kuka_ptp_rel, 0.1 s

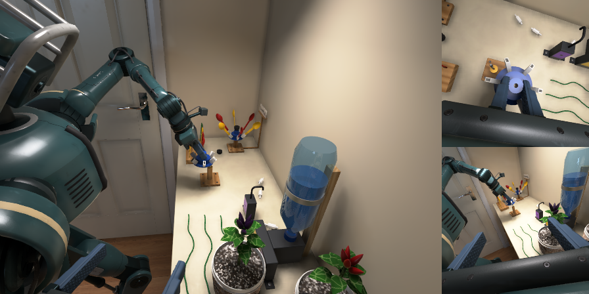R joints -10 37 71 140 -49 93 -21, 239 -285 318, 51 83 -24, 85 -52 2, 110. L joints 125 49 -124 127 75 -59 -108, 457 171 176, 49 -9 -87, -17 -99 1, 22. Torso joints 373. Base. Camera 277 -488 619, 30 80 -52, 94 -33 4

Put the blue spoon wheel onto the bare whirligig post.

R: PTP_REL {A1 0.01, A2 0.05, A3 -0.04, A4 0.07, A5 -0.03, A6 -0.07, A7 0.06}
L: PTP_REL {A1 -0.15, A2 1.12, A3 -0.41, A4 -1.02, A5 0.24, A6 0.51, A7 -2.13}
L: GRIP(12.2)
